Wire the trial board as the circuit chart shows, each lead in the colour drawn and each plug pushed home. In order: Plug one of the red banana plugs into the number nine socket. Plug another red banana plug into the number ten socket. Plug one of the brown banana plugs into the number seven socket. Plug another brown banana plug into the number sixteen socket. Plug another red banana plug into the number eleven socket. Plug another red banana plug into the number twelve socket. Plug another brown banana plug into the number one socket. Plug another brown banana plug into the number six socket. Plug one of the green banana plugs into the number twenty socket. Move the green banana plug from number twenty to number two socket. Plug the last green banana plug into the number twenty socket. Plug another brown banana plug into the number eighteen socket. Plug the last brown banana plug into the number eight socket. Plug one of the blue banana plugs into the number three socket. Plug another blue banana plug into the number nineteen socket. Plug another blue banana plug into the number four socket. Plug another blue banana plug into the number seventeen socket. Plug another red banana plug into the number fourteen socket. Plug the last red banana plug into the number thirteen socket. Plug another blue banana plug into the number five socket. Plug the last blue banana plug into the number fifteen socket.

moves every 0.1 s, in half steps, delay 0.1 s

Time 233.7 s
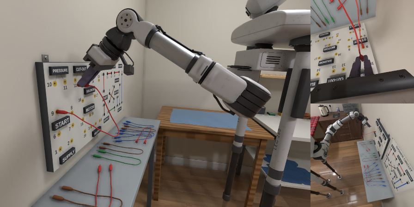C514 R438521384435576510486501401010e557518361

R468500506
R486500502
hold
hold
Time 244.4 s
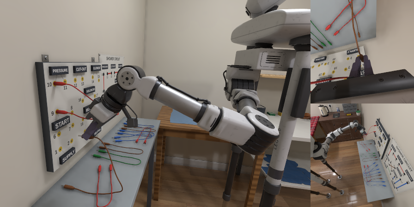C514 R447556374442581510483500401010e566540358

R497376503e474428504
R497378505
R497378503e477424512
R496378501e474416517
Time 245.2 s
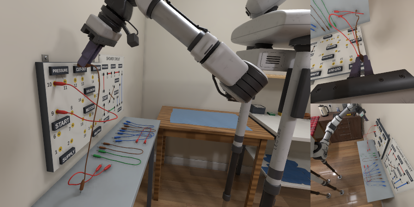C514 R446503374442581510483500401010e554506364

R499430503
R500464500
R499490498
hold
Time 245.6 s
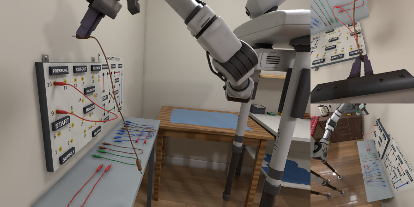C514 R446487375442581510483500401010e550496370

hold
R500500500
hold
R501502510
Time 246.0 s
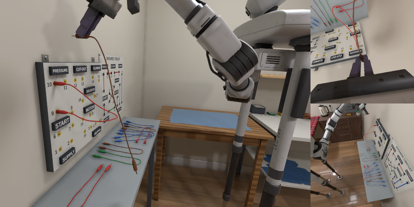C514 R446487375442581510483500401010e550496369

R502510539
R505518572
R507524599e501510496
R510526613e496508499
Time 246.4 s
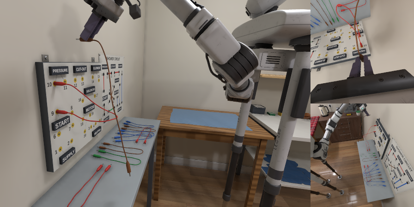C514 R446489383442581510484500401010e550498369

R511528616e487506504
R509528617500500500500e480504511
R509528617e476500516
R509528617502498499500e470494523
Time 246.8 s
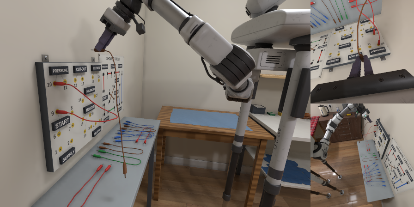C514 R448494408442581509484500401010e548499369

R509526617e466492526
R509528617e462490531
R509528617500500500500e460486538
R508528615
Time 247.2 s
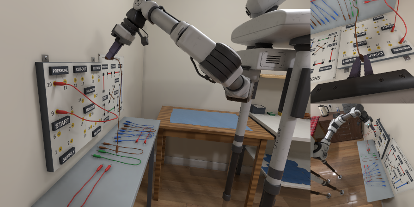C514 R450500434442581509485500401010e541497375

R510534613
R509552592500498500500
R509582546e486526502
R506606500e508548472
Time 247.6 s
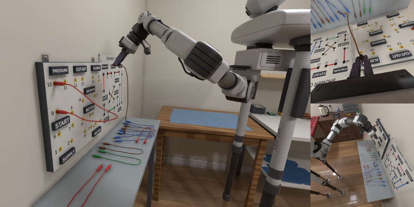C514 R451509458441581508486500401010e532497384

R511612469e521564455
R521610455e534564449
R540600449e549560444
R558588445e563556441
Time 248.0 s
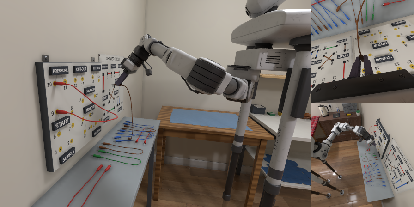C514 R454532454441580508486500401010e536509375

R569580442e576552442
R572576438499500498500
R568572431
R557562418e605550455
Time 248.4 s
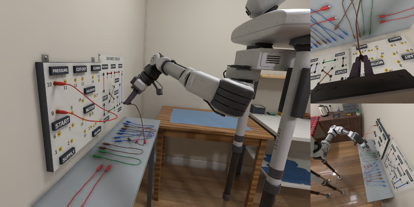C514 R469550442441580508486500401010e552521363

R537544402e612540461
R518526389e608530471
R503516381e595524482
R484510387e563518492
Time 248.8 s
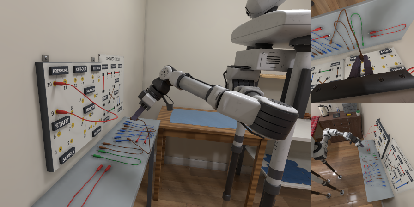C514 R477560421441580508486500401010e576531354

R450508411e510510499
R416508441e459498505
R392506479e418492514
R382502507e393492527
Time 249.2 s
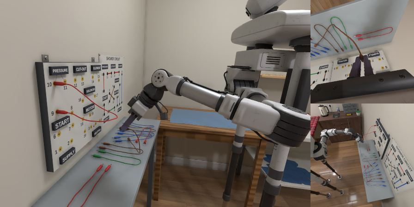C514 R468563401442581509486500401010e580533354

R378502519e391492534
R387504520e402490536
R413504516501498502500
R441500513
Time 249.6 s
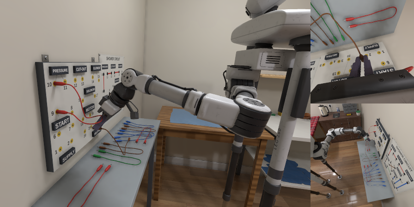C514 R443564403442581508486500401010e558531360

R467496509
R487498504
hold
hold
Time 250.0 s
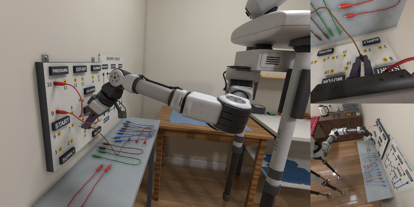C514 R434564405442581508487500401010e551531364

hold
hold
R489496504
R478492505
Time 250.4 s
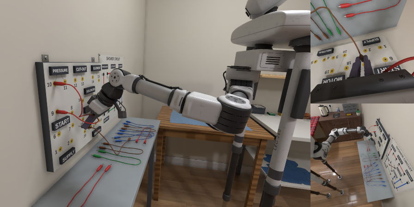C514 R434564405442581508487500401010e550531364

R475494506
R476500504
R480504502
R485506501
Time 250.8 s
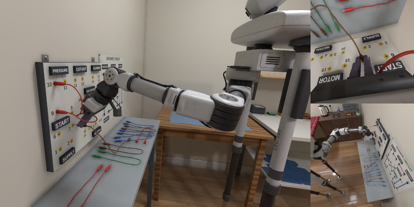C514 R429563406442581508486500401010e546531366

R490502503
R492498502e495494504
Re500490500
hold
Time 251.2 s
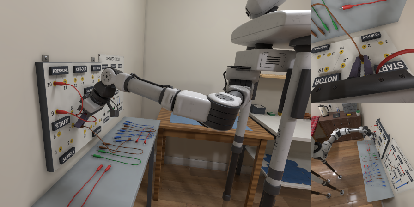C514 R427564406442581508487500401010e544530367

hold
hold
R492498502
R485498505501502502500
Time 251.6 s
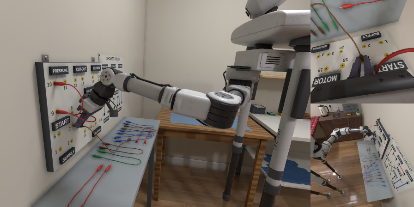C514 R427564406442581508487500401010e544529367

R480500504502502506500
R477500506501500510500
R478498505500500506500
R475498506
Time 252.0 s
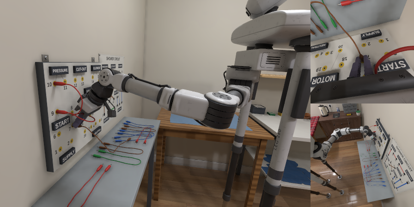C514 R425564406441580508487500401010e543530368

hold
R480500504501500510500
hold
hold
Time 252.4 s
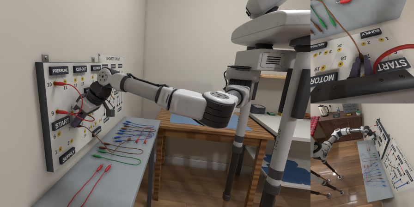C514 R423564406441580508487500401011e542530369

R489500504501500504500
R492500502501500502500
R499500503500500500500
R503500501501500497500
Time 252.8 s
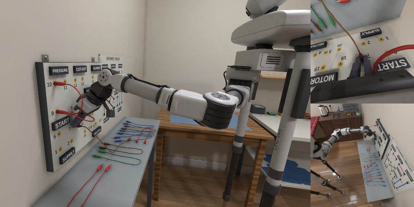C514 R423564406440580508486500401010e542530369

R505500503
hold
hold
R505500503499502498515
hold
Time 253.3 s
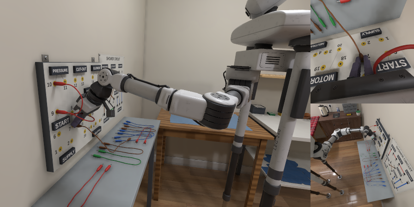C514 R423564406441580508487500401010e542530369

hold
hold
hold
hold
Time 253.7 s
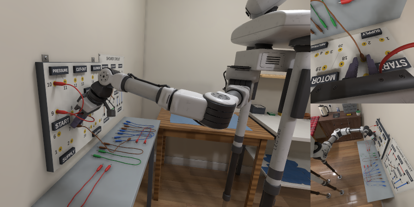C514 R424564407441580508486500401025e542530369

R511488496
R534462495
R566454491e552476466
R598466485e576488456
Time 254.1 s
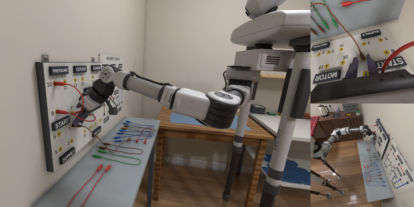C514 R427560406441580508486500401025e545529367

R616484481e596500452
R622494481e607506454
R625502489501504497500e608516463
R624502499499510498500e606518471
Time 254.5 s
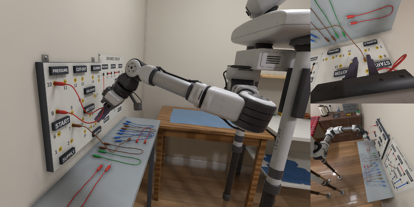C514 R451555402440580508486500401025e565528357

R611518529499526496500e589524481
R586540569501548496500e553534493
R559554596500564494500
R541560611498572494500
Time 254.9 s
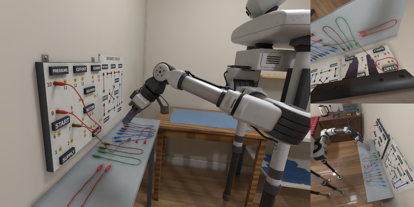C514 R474558409444581519467500406025e583533354

R532558616499574496500
R531558614499572496500e447534517
R532558610497572497500e439526520
R531558608497572499500e429526527
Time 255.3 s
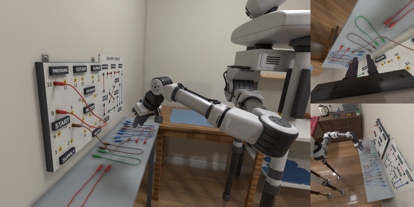C514 R482571434464582544423500436025e575542356

R529558608497572499500e419528535
R529556606497570499500e411524544
R512558601497566499500e404520553
R482558592498560501500e394518568
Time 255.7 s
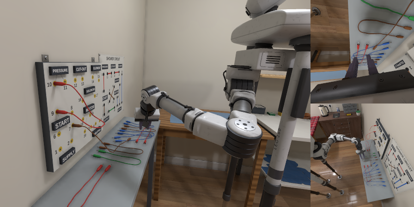C514 R488584458492584554401500485025e557548363

R446552572498544501500e398514575
R411542548498522501500e414508572
R404530527501508502500e434502562
R418522514e454500547
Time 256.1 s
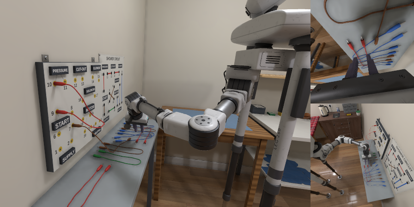C514 R478595474511585552402501519025e536551379

R445512505
R473504500
hold
R497498499
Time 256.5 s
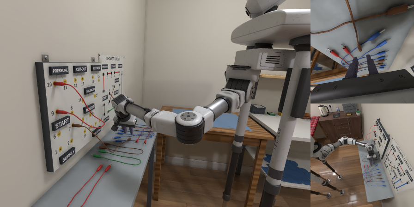C514 R466599476511585552402500520025e528551386

hold
hold
hold
R505526503494504502500
R510552505490508501500
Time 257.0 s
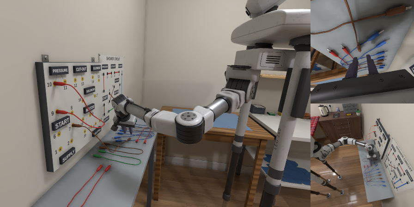C514 R466599476510585552402500520025e529551386

R508556506492506501500
R504544501e500512506
R502524499
hold
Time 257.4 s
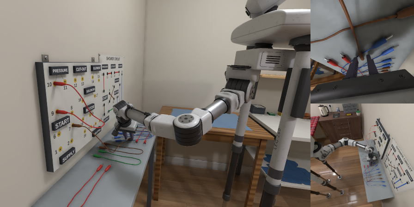C514 R467609477512587547403500524025e528554388

hold
R500502500500500500474
hold
hold
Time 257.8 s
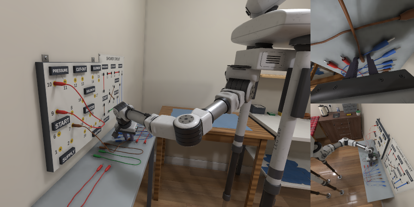C514 R467610477512587547403500523024e528554388

hold
hold
R498502501
hold
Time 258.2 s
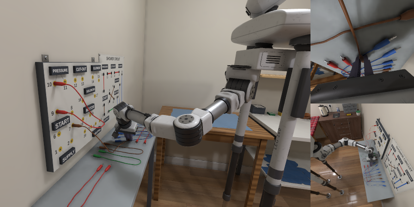C514 R468610477512587547403500523010e528554388

hold
hold
R498486492483500506500
R495472485463500510500
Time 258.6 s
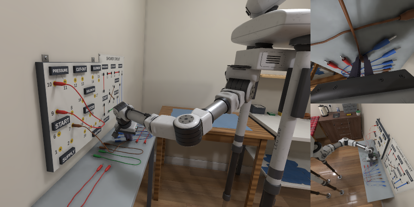C514 R467610476512588546403500523010e528554388

R494460481453500511500
R496458480451500512500e460412526
R496462482458500512500e464420531
R497468484465500509500
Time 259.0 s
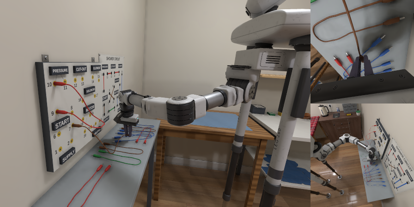C514 R466602472503599514403500524010e521538391

R499480490478500505500
hold
hold
hold
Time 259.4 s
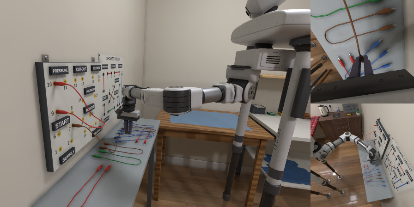C514 R466598470500600501403500523010e517530395

hold
R501466502508482498500
R501430502514460498500
R498408492521446499500
R494404481523438501500e531474454
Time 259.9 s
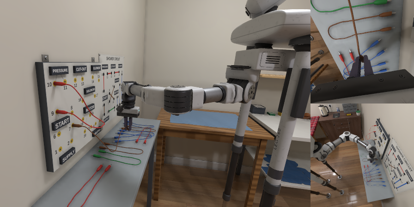C514 R466591471500600506400500509010e518529393

R488412462524434503500e542478442
R483422442525432506500e555482436
R478432425524432509500
R474438416521434512500
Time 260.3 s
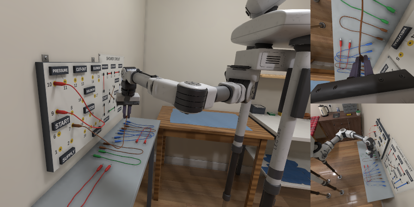C514 R463571463490597522408499461010e528524381

R471442411520434517500
R470442409519432519500e567490448
R471440406515432520500e563484456
R467440406511434522500e551482469
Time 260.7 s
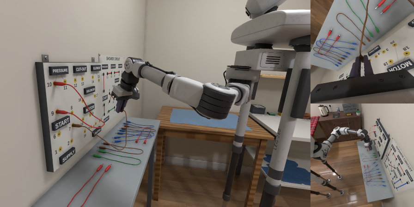C514 R457558443466590526440500420010e543523368

R447444416509440520500e527478485
R430452433506448519500e499474503
R429472462502468512500
R440488490500488506500
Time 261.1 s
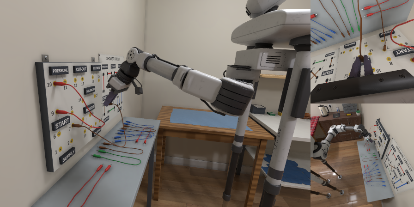C514 R446546425444582511481501402010e549518365

R463498504
R484500503
R494500502
hold
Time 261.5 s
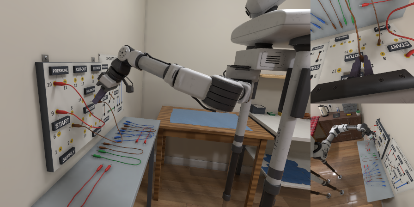C514 R437544423442581508486500401010e544518368

hold
hold
hold
hold
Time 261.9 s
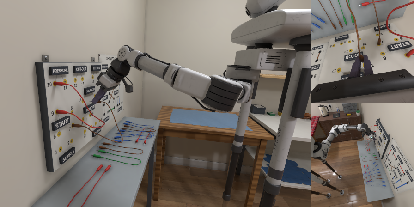C514 R437544424442581508486500401010e544518368

R490496501499500498500
R479492501
R475494502
R478500503
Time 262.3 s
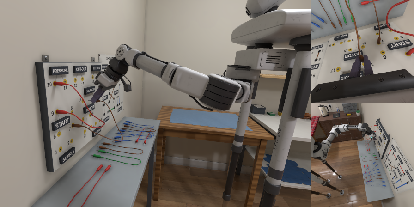C514 R435544424443581508486500401010e542517369

R482504502
R485508501e492494507
R490504501e497496503
R494498502
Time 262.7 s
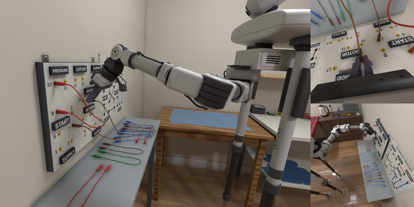C514 R431545424443581508486500401010e539517371

R496496501
hold
hold
hold
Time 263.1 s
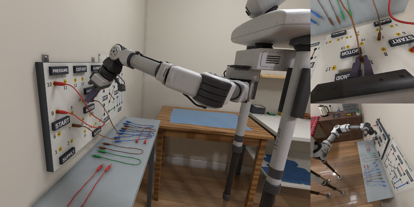C514 R430544424442581508486500401010e538517372

R492500501
R486500502
R480500502502500506500
R478498503501500510500
R480496502
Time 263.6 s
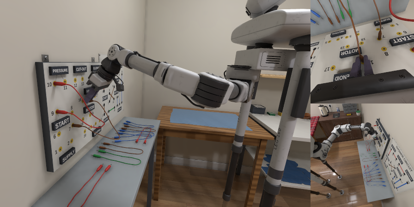C514 R428545425442581508486500401010e537517373

R480496502501500502500
R482496502
R482498502501500508500
hold
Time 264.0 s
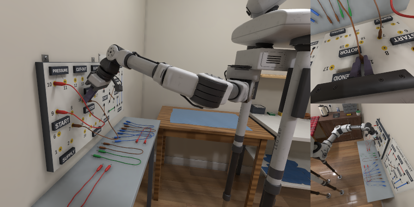C514 R427545425443582509486500401010e536517374

hold
hold
hold
R492496501
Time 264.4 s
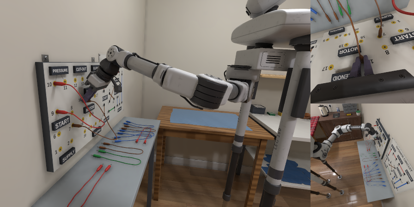C514 R426545425441580509486500401010e536518374

R494496500501498502500
R499496498500498500500
R504496499499500498500
hold
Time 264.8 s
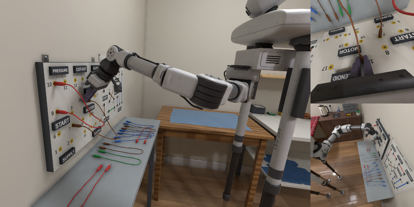C514 R426545425441580509486500401010e536518374

hold
R504496499500500500515
hold
hold
hold
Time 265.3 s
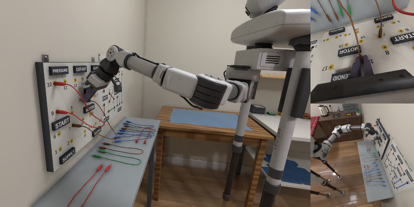C514 R426545425441581509486500401010e536518374

hold
hold
R503498501
R522476497e512482492
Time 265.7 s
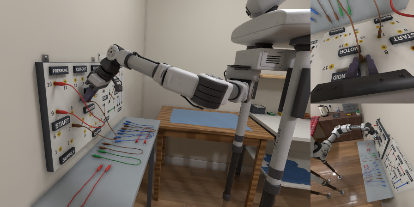C514 R427544425441581509486500401025e536518373

R546454493e531470479
R578458487e553478464
R604476485e571490454
R615488484499500498500e582500450
